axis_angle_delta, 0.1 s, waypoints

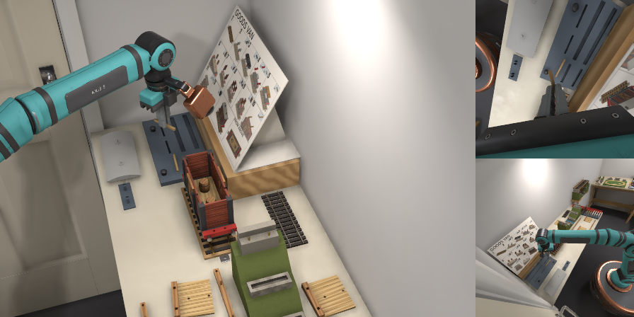R 803 217 184, 0 1 -100, 91 40 0, 5. Base. Camera 353 -1095 1243, 34 67 -66, 87 -48 -4

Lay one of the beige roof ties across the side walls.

position: -0.1 -12.6 1.1; rotation: -0.01 0.00 1.00 23.7; gripper: 0.0
base: 0.0 0.0 0.0
